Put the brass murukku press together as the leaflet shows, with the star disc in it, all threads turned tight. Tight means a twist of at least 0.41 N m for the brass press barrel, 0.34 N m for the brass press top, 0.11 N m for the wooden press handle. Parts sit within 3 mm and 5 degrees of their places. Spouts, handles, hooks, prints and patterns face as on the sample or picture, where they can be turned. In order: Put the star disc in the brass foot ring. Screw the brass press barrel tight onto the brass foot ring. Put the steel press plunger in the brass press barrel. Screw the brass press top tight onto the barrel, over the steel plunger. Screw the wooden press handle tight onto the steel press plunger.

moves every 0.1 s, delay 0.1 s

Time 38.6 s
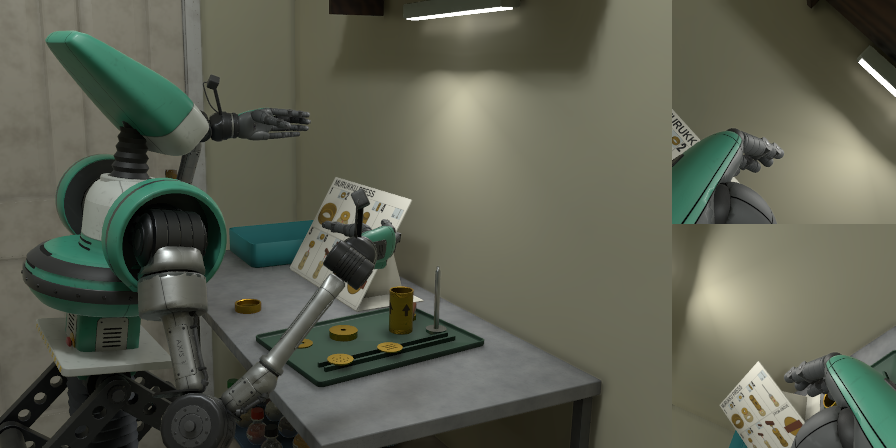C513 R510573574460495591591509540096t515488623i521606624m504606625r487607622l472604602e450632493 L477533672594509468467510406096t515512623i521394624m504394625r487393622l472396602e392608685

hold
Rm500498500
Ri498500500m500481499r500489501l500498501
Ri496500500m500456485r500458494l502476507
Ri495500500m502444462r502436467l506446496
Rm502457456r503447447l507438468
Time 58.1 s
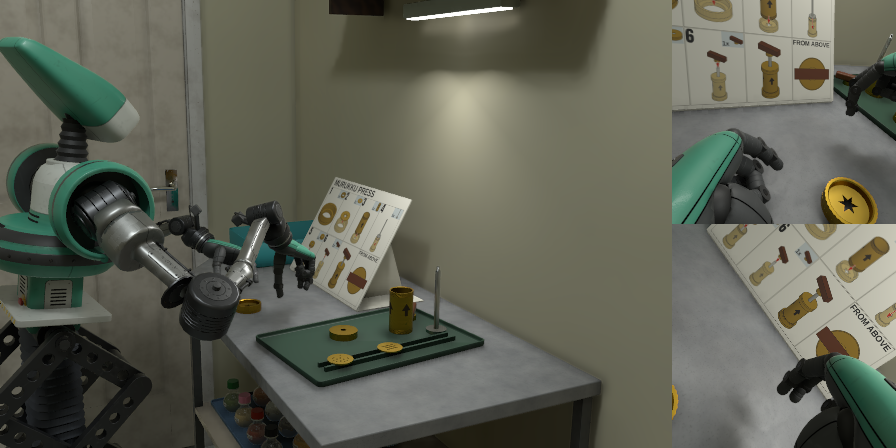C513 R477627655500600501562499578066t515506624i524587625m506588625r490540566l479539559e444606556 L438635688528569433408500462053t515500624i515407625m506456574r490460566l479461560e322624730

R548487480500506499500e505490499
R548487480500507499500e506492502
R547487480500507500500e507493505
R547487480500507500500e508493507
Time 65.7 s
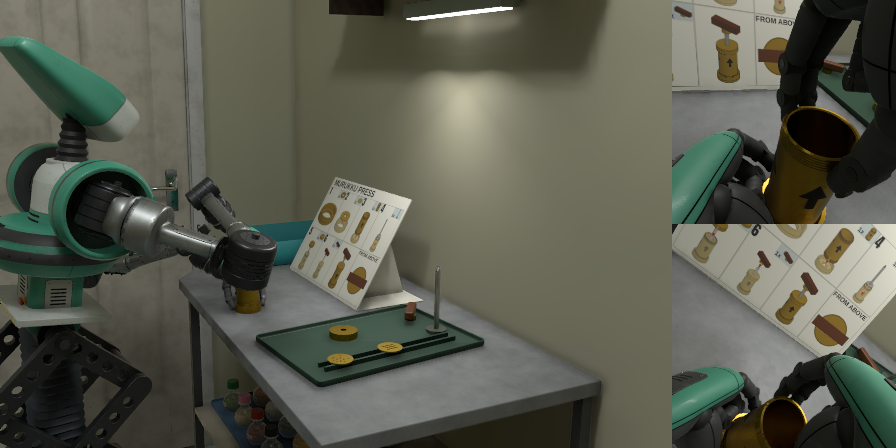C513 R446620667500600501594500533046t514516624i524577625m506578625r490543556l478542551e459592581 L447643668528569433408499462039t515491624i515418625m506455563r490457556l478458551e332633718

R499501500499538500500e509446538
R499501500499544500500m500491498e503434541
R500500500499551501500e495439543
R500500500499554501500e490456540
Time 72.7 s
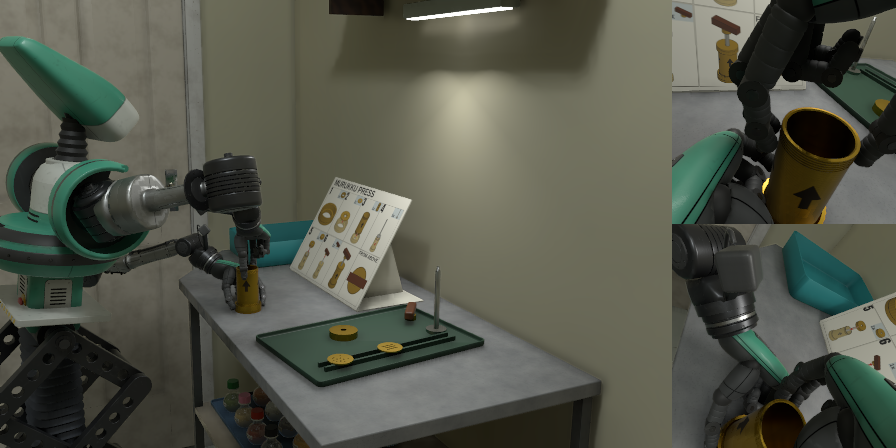C513 R446621668500600500504500600051t515510625i524577625m506577625r490540566l478539560e455552562 L447643668528569433408500461039t515491624i515418625m506455563r490457556l478458551e332632718

Ri500495500m500495500
Ri500501500m500498500
R500500499500508500500t500507500i499498500
R500501498500520500500t500514499i499495499m500496499r500500497l501500498
R500502499499532500500t501519497i499491498m500492497e504504507
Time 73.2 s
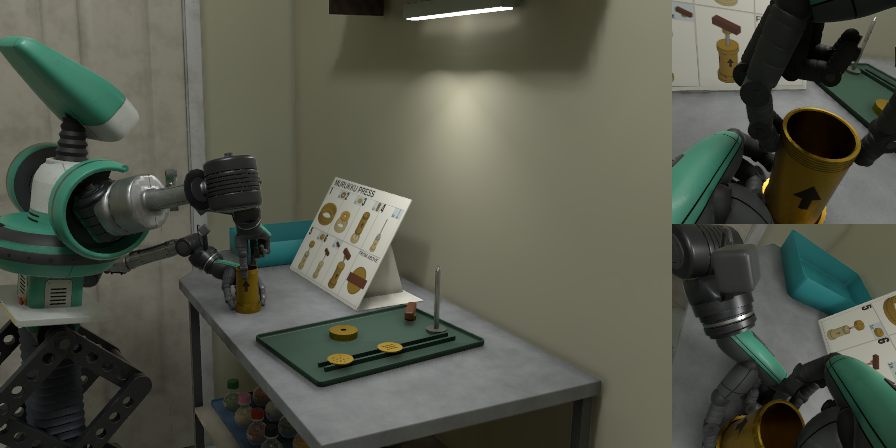C513 R446621668500600500508500600049t515510625i524574625m506574625r490540566l478539560e455552562 L447643669528568433408500461039t515491624i515418625m506455563r490457556l478458551e332632718

R500501499499542500500t502517498i499490498m500491497l501500497e508509516
R501501500500549500500t502517498i499488498m500489497r500500497l501500497
R501500500500553500500
R500500499500556500500t502518498r500500497l500500498
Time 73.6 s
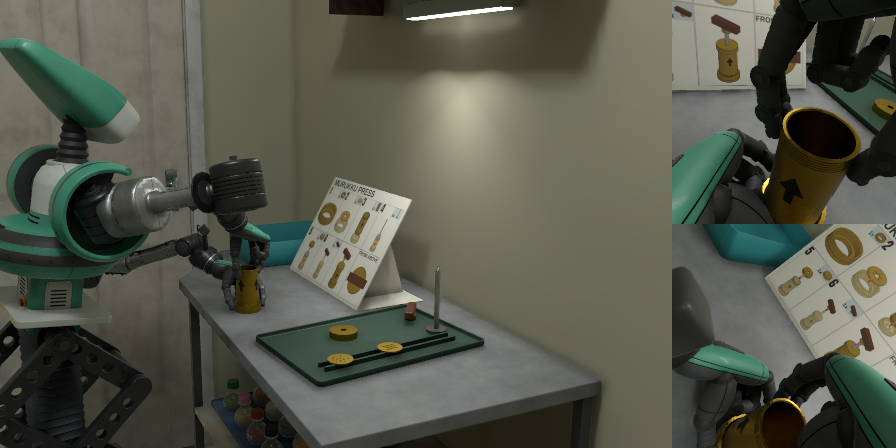C513 R446622668499600500561501580046t515513624i524574625m506574625r490540563l479539556e458554568 L447644668528569433408499462039t515491624i515418625m506455563r490457556l478458551e333634719

R499501499500557500500r500500497l500500498
R499501499499556500500e500490561
R499501499499556500500t503518498r499501497l500501498
R498500499499556500500e490487552
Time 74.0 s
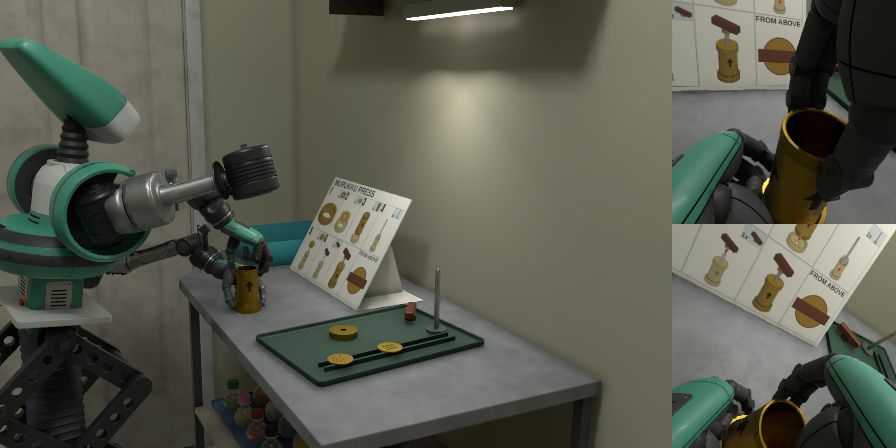C513 R447622667499600501599501510046t514513624i524573625m506574625r491540559l479539554e460550591 L447643669528569433408499462039t515491624i515418625m506455563r490457556l478458551e333633719

R497501499499556501500e483477547
R497500500499556501500r500501499l500501499e479473541
R497500500499556501500
R498500501500556501500e495505520
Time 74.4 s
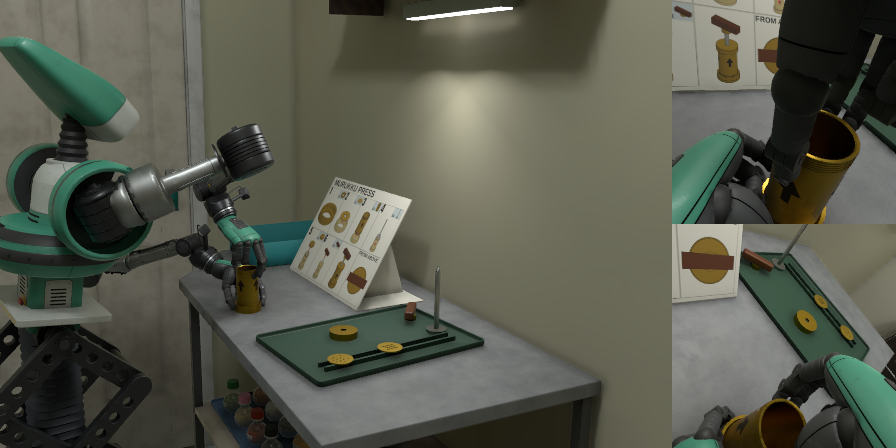C513 R447622666500600501575500434046t515512624i524573625m506574625r490541557l478540552e455542610 L447643668528569433408499462039t515491624i515418625m506455563r490457556l478458551e333633719

R498500500500556501500r500501499l500501499
R498500501500557501500
R498500502500557501500
R498501502501556501500e506508492
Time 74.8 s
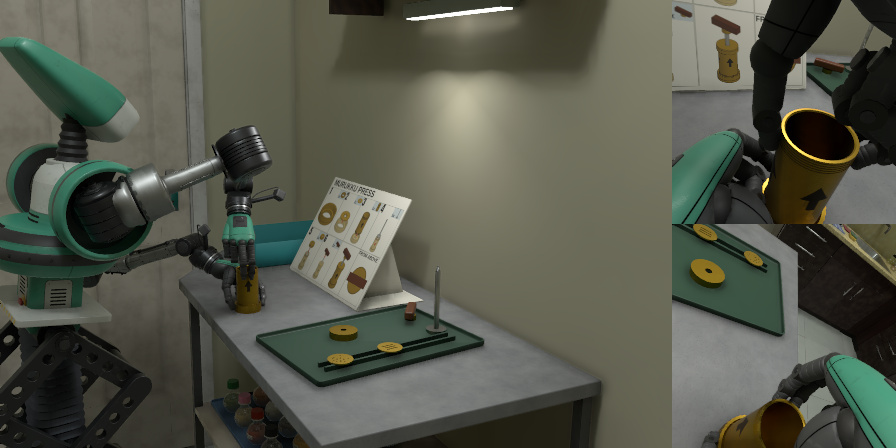C513 R447622666501600500503500400046t515512624i524573625m506574625r490542556l478542551e454546616 L447643668528569433408499462039t515491624i515418625m506455563r490457556l478458551e333633719

R498501502501556501500
R499500502501557501500
R499500502501557501500
R500500503502557501500 Lt503475497
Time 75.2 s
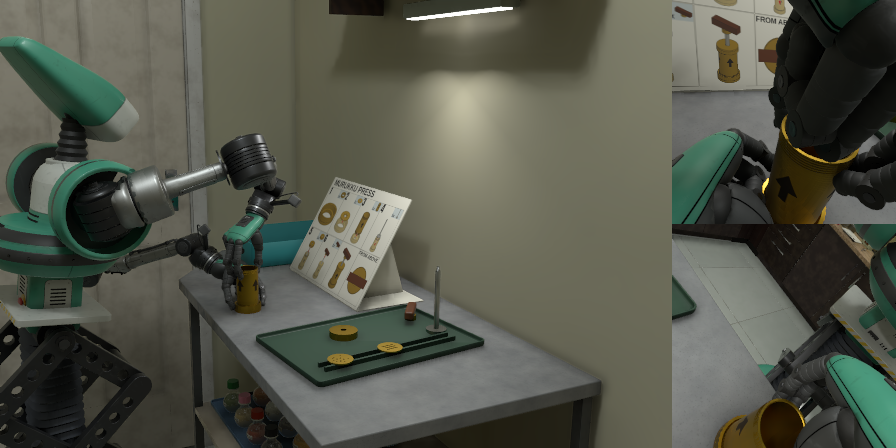C513 R446622667501600499429500430046t515512625i524573625m506573625r490542556l478542551e457549609 L447643669528569433408499462039t515491624i515418625m506455563r490457556l478458551e333633719

R500500503502557501500
R501500502502557501500
R501500502501556500500
R501500502501556500500
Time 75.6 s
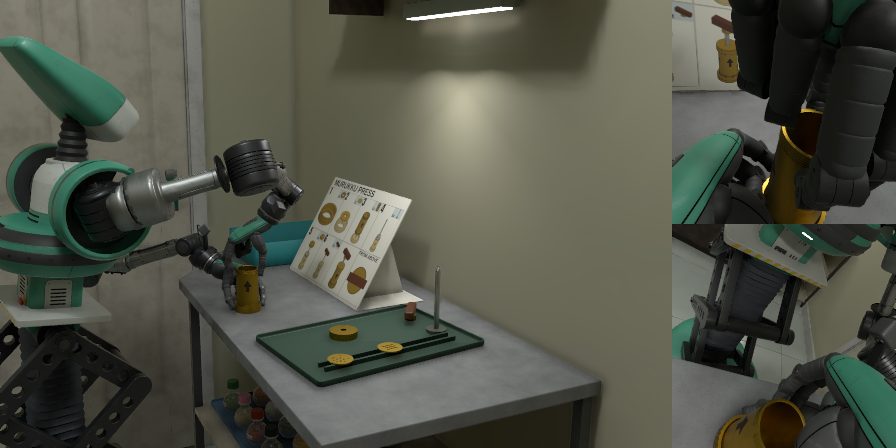C513 R445622667500600500400500505046t516512625i524573625m506573625r490542556l478542551e460549592 L447643669528568433408499462039t515491624i515418625m506455563r490457556l478458551e333633719

R502501502501557500500t503519498r500501500e494501450
R502501501502555500500e493507454
R502500501502549500500
R501500501502544500500
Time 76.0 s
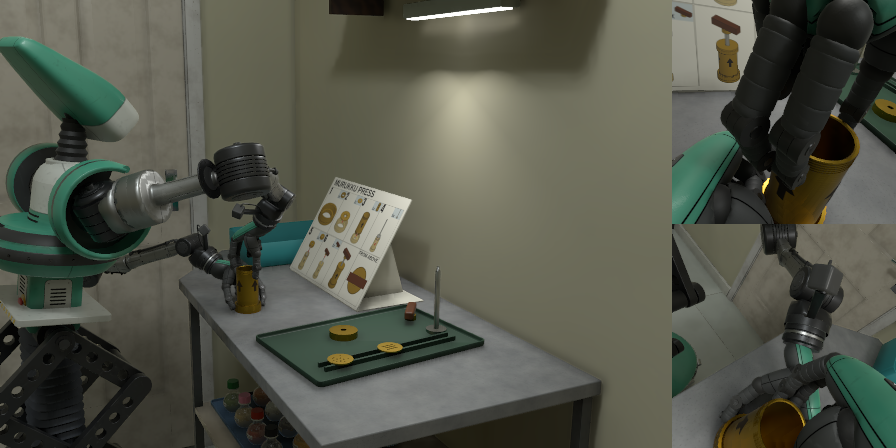C513 R446622668501600499435501576046t516512625i524573625m506573625r490543556l478542551e458549572 L447643668528568433408500462039t515491624i515418625m506455563r490457556l478458551e332633719

R501500501501530500500
hold
R500500500
hold
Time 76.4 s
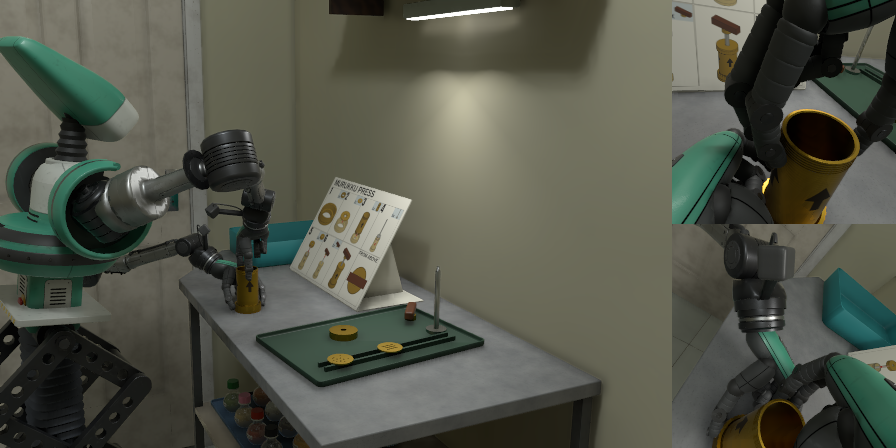C513 R446622668500600500472500596046t516512625i524573625m506573625r490543556l478542551e454543567 L446643669528568433408500462039t515491624i515418625m506455563r490457556l478458551e332632719

Rt501516498i498491498m500493498
Rt500507499i499496499m500497499
R500499500500499500500t500499500i500501500m500501500
R500499500500498500500t500499500
R500499499500496500500t500498500i500502500m500501500
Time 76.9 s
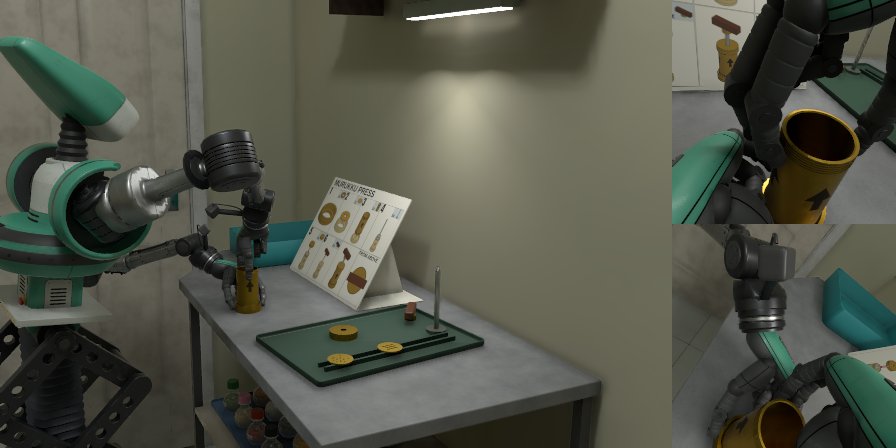C513 R446622668500600500472500596048t516511624i524574625m506574625r490543556l478542551e454543567 L447643669528569433408500462039t515491624i515418625m506455563r490457556l478458551e332632719

R499499499500483500500t500498500i500502500m500502500
R499499499500467500500t500496500i500505500m500505500
R500500499500456501500t500495500i500510500m500511500r500500503l500500503
R499500500500451501500t499498500m500510500r500499504l501498505
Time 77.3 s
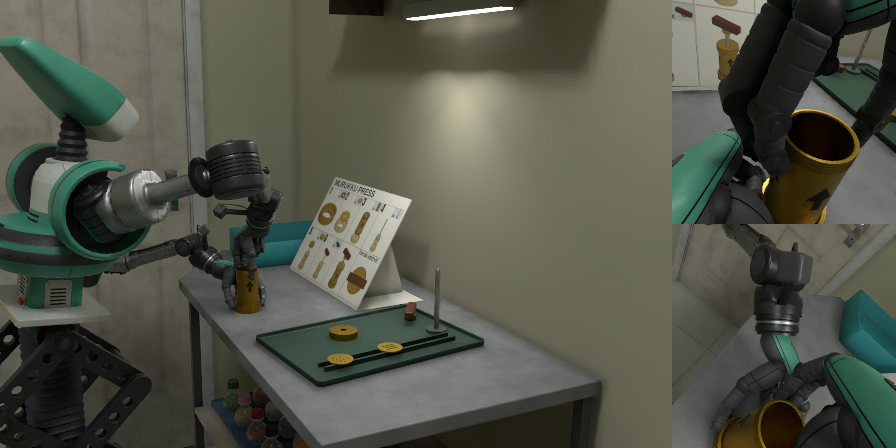C513 R446621668501600500448501586053t516509625i524577626m506577625r490543556l478542551e457548569 L447643668528569433408500461039t516491624i515418625m506455563r490457556l478458551e332632718

R499500501500448500500t499501500m500506500r500498507l501497505
R499500500500448500500m500501500l501498504
R499500499500448500500r499500503l500500503
R500500499500448500500r500500502l500500502e500500546
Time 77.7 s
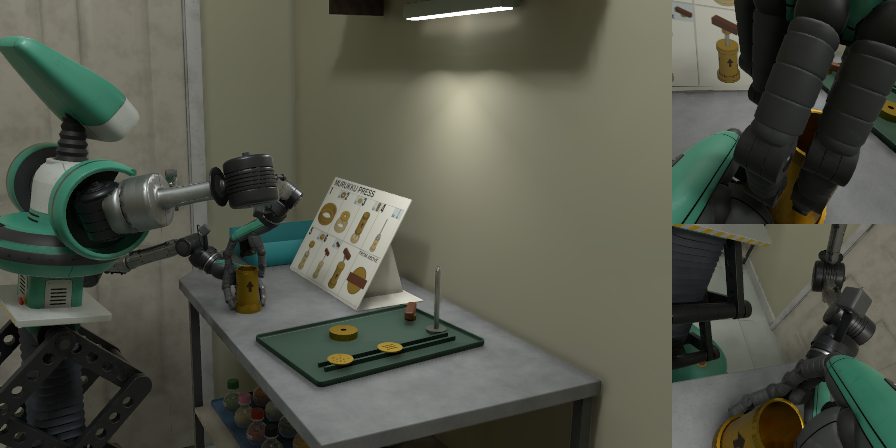C513 R446621668500600500404500528063t515507625i524586626m506586625r490541563l479539556e461555584 L447643668528569433408500461039t516491624i515418625m506455563r490457556l478458551e332633718

R500500499500448500500r500500502l500500502
R500500499500448499500r500499502
R501501499499448499500
R501500499499448499500r500499501
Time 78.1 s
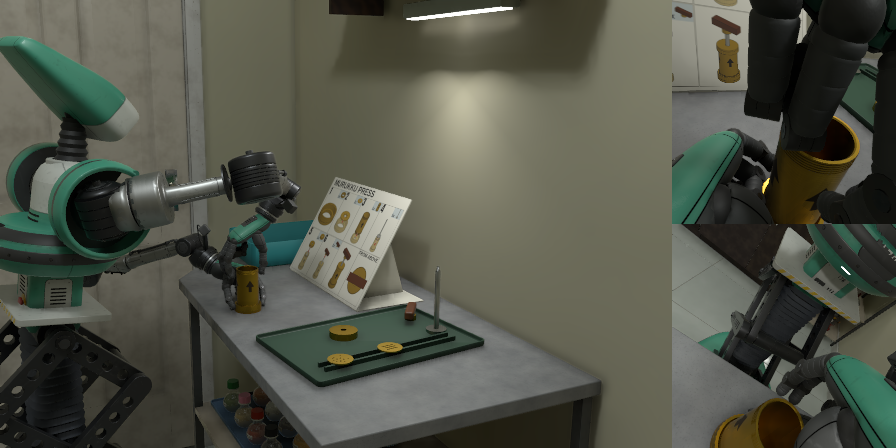C513 R445621667499600501411500454063t515508625i524586626m506586625r490541565l478539559e461555602 L447643669528569433408500461039t516491624i515418625m506455563r490457556l478458551e332632718

R501500500500448499500e490489528
R502500500500447498500e487478524
R502499499500447498500e485471518
R501499499500448499500
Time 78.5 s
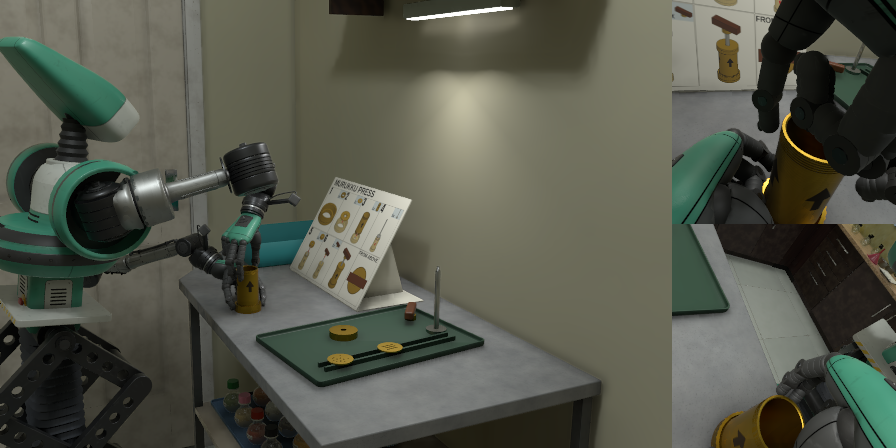C513 R446622667499600501469500405063t515508625i524586626m506586625r490540566l478539559e457551613 L447644669528569433408500461039t516491624i515418625m506455563r490457556l478458551e332633719

R501500499500448499500e493484502
R501500500500448499500
R501499500500454500500t500504500i500495500m500495500
R501499501500465500500 L500499500
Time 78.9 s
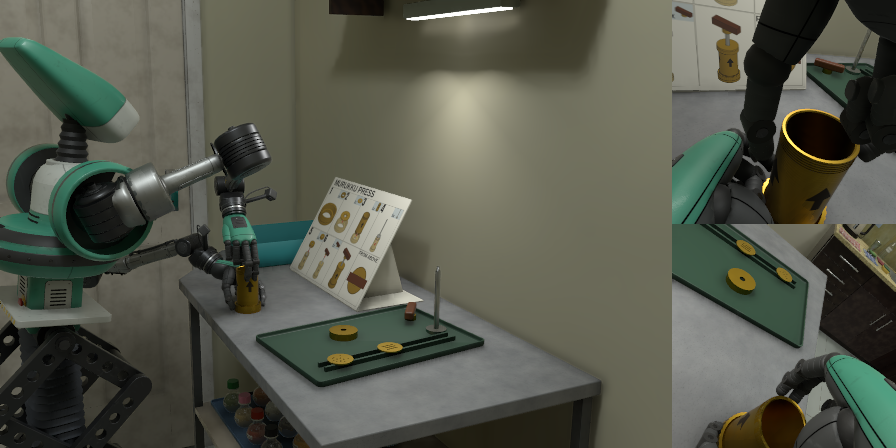C513 R446622667500600500544500410063t515508625i524586626m506586625r490540566l478539559e453543615 L447644669528568433408500461039t516491624i515418625m506455563r490457556l478458551e333633719

R500500500500477500500t500504500m500495500
R500500500500487500500t500504500i500495500m500495500
R500500500500494500500t500504500i500495500m500495500
Rt500504500i500495500m500495500
